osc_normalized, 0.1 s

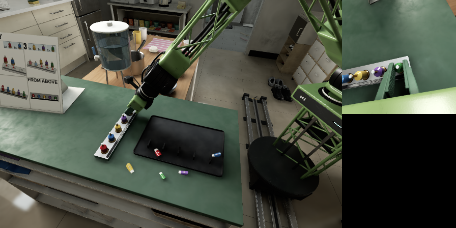R 1078 -94 26, 54 -28 -80, -46 -89 0, 19. Base. Camera 1033 429 497, -19 -70 -69, -97 23 4

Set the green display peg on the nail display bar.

[0.000, 0.000, 0.000, 0.000, 0.000, 0.000, 0.36, 0.000, 0.000, 0.000]
